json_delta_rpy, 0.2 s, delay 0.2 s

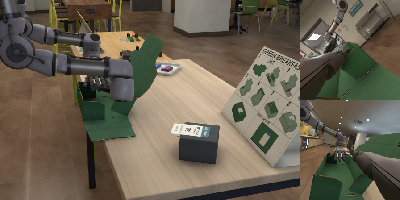R 356 -122 877, -22 56 -80, 44 79 43, 30, tips 56 104 74, 30 143 97, 5 153 102, -20 145 97, -44 122 85. L 344 116 819, 12 -34 -93, 10 94 -33, 30, tips 58 -103 74, 30 -144 97, 5 -154 101, -20 -145 98, -44 -122 85. Base. Camera 157 -1343 1345, 26 90 -35, 96 -28 1

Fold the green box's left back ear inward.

{"left": {"position": {"x": 4.2, "y": -0.1, "z": 0.6}, "rotation": {"roll": 0.0, "pitch": -0.5, "yaw": -0.1}, "grip": 0.33, "thumb": {"thumb_x": -1.3, "thumb_y": 0.0, "thumb_z": 0.2}}}
